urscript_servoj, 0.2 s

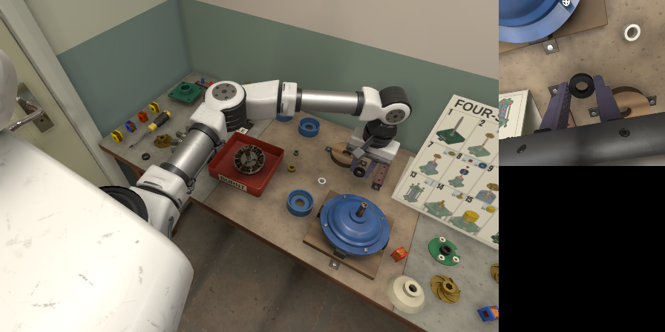R joints -12 97 90 78 83 91 115, 775 -270 884, -1 1 -100, 2 100 1, 30. Torso joints 574. Base. Camera 199 -266 1499, 54 34 -77, 53 -85 -1
servoj([-0.2153, 1.6902, 1.5784, 1.3625, 1.4497, 1.5965, 2.0137])
rq_move(186)
set_torso([0.574])
set_base([0.000, 0.000, 0.0000])

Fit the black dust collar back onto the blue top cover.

servoj([-0.2105, 1.7619, 1.5235, 1.3581, 1.3900, 1.6670, 2.0019])
rq_move(255)
set_base([0.000, 0.000, 0.0001])
